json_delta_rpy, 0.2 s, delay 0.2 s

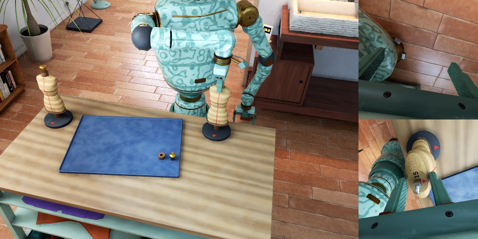R 427 -13 1090, -7 4 -100, 84 -53 -8, 38. L 12 358 462, 0 0 -100, 47 88 0, 110. Base. Camera 1453 -477 1862, -73 21 -65, 27 96 0

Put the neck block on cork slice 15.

{"right": {"position": {"x": -0.9, "y": -0.6, "z": 5.5}, "grip": 0.41}}
